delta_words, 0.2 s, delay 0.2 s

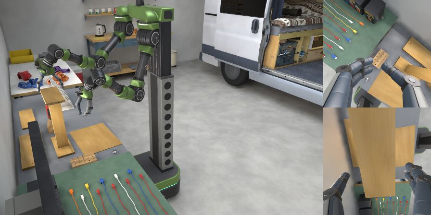R -711 590 1539, -1 100 2, 86 0 50, 126, tips 0 -72 145, 12 71 147, -12 71 146. L -460 666 1331, -20 94 -29, -88 -5 48, 18, tips 0 18 145, 12 -17 147, -12 -17 147. Base. Camera 1045, 0 43 90, 100 1 0

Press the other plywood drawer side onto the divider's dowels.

R right 32 up 1 near 10 tipnear 9 cw 11 tipright 8 close 29t500516500i500485500m500484500 L right 0 open 1t500500500i500500500m500500500 B500500500
